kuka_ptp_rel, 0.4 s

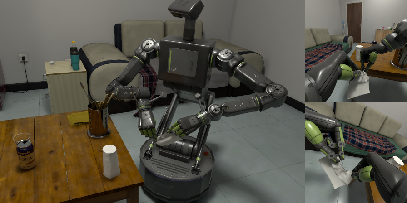R joints 42 24 -53 106 36 -66 42, 487 12 657, -3 30 -95, 91 39 10, 0, tips 14 38 126, 17 50 125, 7 45 63, -10 43 56, -22 41 51. L joints 60 59 -87 117 10 -13 101, 458 72 700, 8 -71 -69, -91 23 -34, 0, tips 14 -40 125, 16 -52 126, 7 -45 64, -11 -42 57, -22 -41 52. Torso joints 195. Camera 1427 360 1323, -84 -33 -43, -39 92 5

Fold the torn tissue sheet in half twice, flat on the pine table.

R: PTP_REL {A1 0.86, A2 -0.85, A3 -2.11, A4 4.50, A5 -11.59, A6 -8.54, A7 5.99}
L: PTP_REL {A1 -7.14, A2 -2.04, A3 7.43, A4 -2.18, A5 -2.08, A6 1.71, A7 3.64}
L: GRIP(0.5)
